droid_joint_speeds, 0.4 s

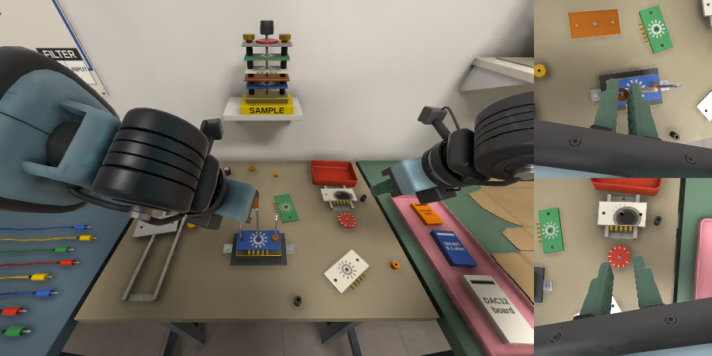R joints 151 62 -111 130 -100 68 54, 493 -241 158, 48 13 -87, 27 -96 1, 24. L joints 145 31 -99 131 -102 74 84, 442 57 162, 47 -17 -86, -33 -94 0, 12. Torso joints 349. Base. Head 0 43. Camera 217 0 445, 73 0 -68, 0 -100 0

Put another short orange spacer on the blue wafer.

[0.01, 0.00, 0.00, 0.00, 0.01, 0.00, 0.00, 0.78, -0.14, -0.02, -0.13, 0.05, -0.25, -0.04, 0.12, 1.00, -0.003, 0.000, 0.000, 0.000, 0.00, 0.00]
